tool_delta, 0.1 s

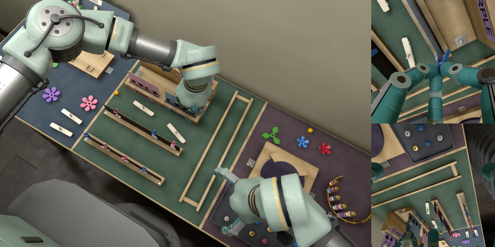R 140 698 82, -11 98 14, -99 -9 -14, 135, tips 0 -76 146, 65 37 147, -65 38 146. L 38 778 349, -3 100 2, 49 0 87, 4, tips 0 19 144, 4 2 146, -6 1 145. Base. Camera 897, 3 93 36, 100 -3 0

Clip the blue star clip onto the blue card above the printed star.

R500500500500500500501t500500500i500500500m500500500 L500500499500500500497t500501500i501500500m499500500 B500500500
